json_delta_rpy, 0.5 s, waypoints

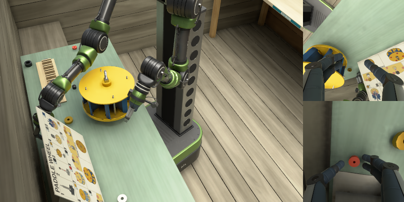R 722 34 27, 0 0 -100, -100 6 0, 42, tips 0 -30 146, 12 29 147, -12 29 147. L 445 301 202, 17 -29 -94, 87 50 0, 51, tips 0 35 145, 12 -34 146, -12 -33 147. Base. Camera 978 1082 1230, -45 -54 -71, -77 64 -1

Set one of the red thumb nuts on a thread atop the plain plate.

{"right": {"position": {"x": 0.3, "y": 0.5, "z": -9.8}, "rotation": {"roll": 0.0, "pitch": -0.1, "yaw": 0.0}, "grip": 0.29, "thumb": {"thumb_x": 0.0, "thumb_y": 4.1, "thumb_z": 0.0}, "index": {"index_x": 0.0, "index_y": -3.1, "index_z": -0.5}, "middle": {"middle_x": 0.0, "middle_y": -3.4, "middle_z": 0.0}}, "left": {"position": {"x": -0.3, "y": -0.1, "z": 0.0}, "thumb": {"thumb_x": 0.0, "thumb_y": -0.2, "thumb_z": 0.0}, "index": {"index_x": 0.0, "index_y": -0.3, "index_z": 0.1}, "middle": {"middle_x": 0.0, "middle_y": -0.6, "middle_z": 0.0}}, "base": {"forward": 0.0, "left": 0.1, "turn_left": 0.0}}
